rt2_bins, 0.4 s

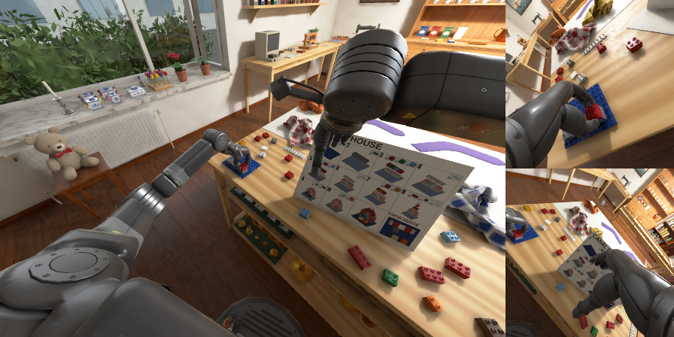R 435 25 332, 0 0 -100, 100 0 0, 96, tips 15 -12 123, 21 106 124, 4 106 125, -13 107 122, -28 104 102. L 591 330 47, 1 0 -100, -95 32 -1, 25, tips 15 -26 124, 24 -66 125, 6 -67 124, -10 -43 56, -22 -41 51. Base. Head 25 42. Camera 91 36 593, 64 31 -70, 42 -91 -2

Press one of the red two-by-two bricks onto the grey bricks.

0 128 128 128 128 128 128 0 128 128 128 128 128 128 128 128 128 128 128 128 128 128 128 127 127 124 128 128 128 228 128 128 128 128 128 128 128 128 128 128 128 128 128 128 128 128 128 128 128 128
